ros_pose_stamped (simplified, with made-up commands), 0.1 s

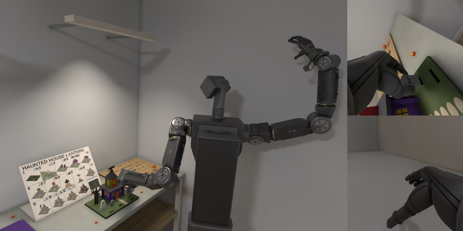R 126 -361 960, 96 28 -6, -8 45 89, 81, tips 13 -10 103, 18 89 104, 3 90 105, -11 90 102, -24 88 86. L 74 493 51, 22 34 -91, -89 46 -4, 13, tips 13 -21 105, 12 -58 105, 5 -37 56, -8 -34 50, -18 -34 45. Base. Camera -1123 108 818, 97 11 -21, 12 -99 6
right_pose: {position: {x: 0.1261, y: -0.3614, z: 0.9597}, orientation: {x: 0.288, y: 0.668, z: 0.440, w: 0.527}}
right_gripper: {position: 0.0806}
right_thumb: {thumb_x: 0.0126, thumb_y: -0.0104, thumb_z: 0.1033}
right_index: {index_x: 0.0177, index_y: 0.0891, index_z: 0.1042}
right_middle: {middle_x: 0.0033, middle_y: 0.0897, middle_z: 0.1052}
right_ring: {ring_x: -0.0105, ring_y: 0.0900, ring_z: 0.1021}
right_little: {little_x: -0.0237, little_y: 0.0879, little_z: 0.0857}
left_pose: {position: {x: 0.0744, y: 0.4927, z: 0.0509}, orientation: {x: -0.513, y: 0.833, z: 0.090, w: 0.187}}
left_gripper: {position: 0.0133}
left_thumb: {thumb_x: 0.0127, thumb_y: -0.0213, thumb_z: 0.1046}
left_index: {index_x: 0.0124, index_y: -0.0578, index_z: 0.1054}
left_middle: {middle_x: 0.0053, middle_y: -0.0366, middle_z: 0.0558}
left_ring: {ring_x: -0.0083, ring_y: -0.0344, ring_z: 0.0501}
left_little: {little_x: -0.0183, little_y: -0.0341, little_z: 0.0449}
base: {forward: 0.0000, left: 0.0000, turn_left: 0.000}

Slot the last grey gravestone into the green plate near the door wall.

right_pose: {position: {x: 0.1261, y: -0.3613, z: 0.9597}, orientation: {x: 0.289, y: 0.668, z: 0.439, w: 0.527}}
right_index: {index_x: 0.0178, index_y: 0.0890, index_z: 0.1043}
right_middle: {middle_x: 0.0033, middle_y: 0.0896, middle_z: 0.1053}
right_ring: {ring_x: -0.0106, ring_y: 0.0899, ring_z: 0.1022}
right_little: {little_x: -0.0237, little_y: 0.0878, little_z: 0.0858}
left_pose: {position: {x: 0.0755, y: 0.4931, z: 0.0497}, orientation: {x: -0.511, y: 0.834, z: 0.092, w: 0.189}}
left_gripper: {position: 0.0000}
left_thumb: {thumb_x: 0.0129, thumb_y: -0.0279, thumb_z: 0.1033}
left_index: {index_x: 0.0133, index_y: -0.0510, index_z: 0.1041}
left_middle: {middle_x: 0.0052, middle_y: -0.0366, middle_z: 0.0557}
left_ring: {ring_x: -0.0084, ring_y: -0.0344, ring_z: 0.0500}
left_little: {little_x: -0.0181, little_y: -0.0341, little_z: 0.0448}
base: {forward: -0.0001, left: 0.0003, turn_left: 0.000}
